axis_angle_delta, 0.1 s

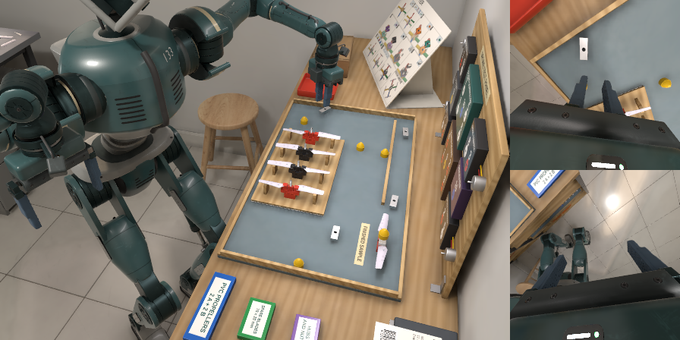R 280 -302 1059, 0 0 -100, 4 -100 0, 110. L 227 525 858, -1 -1 -100, 96 -28 0, 28. Base. Camera 910 -468 1589, -54 54 -65, 73 69 -3

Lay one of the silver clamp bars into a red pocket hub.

right position: 0.0 0.0 0.0
left position: -1.7 3.8 -1.5; rotation: 0.03 0.01 1.00 8.5
base: 0.0 0.0 0.0
